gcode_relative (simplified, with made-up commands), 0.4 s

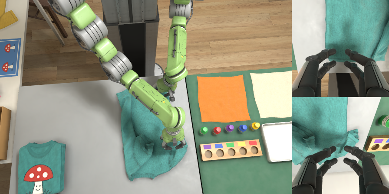R 532 139 93, 29 7 -96, -1 100 7, 19, tips 18 -18 146, 18 17 146, -18 16 146, -18 -16 146. L 265 119 68, 0 -18 -98, 11 -98 18, 21, tips 18 19 147, 18 -18 147, -18 -19 147, -18 18 147. Base. Camera 651 -2 1179, -32 3 -95, 10 100 0

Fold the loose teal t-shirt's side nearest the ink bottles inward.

T1 G91 G1 X19.5 Y40.7 Z-25.6 A4.4 B-0.1 C-10.2 S23.7
T2 G91 G1 X-14.0 Y18.5 Z-21.0 A1.5 B0.0 C2.2 S21.0
